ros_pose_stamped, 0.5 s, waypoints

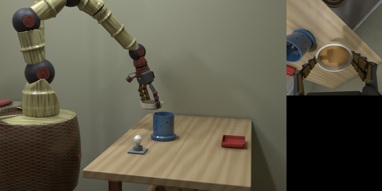R 506 291 1010, 26 14 -95, -52 86 -1, 113. Camera 636 -1709 1404, -9 98 -17, 100 9 0
pose: {position: {x: 0.5058, y: 0.2913, z: 1.0096}, orientation: {x: -0.267, y: 0.952, z: 0.035, w: 0.148}}
gripper: {position: 0.1134}

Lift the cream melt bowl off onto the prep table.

pose: {position: {x: 0.5036, y: 0.2952, z: 0.9143}, orientation: {x: -0.272, y: 0.950, z: 0.043, w: 0.148}}
gripper: {position: 0.1077}
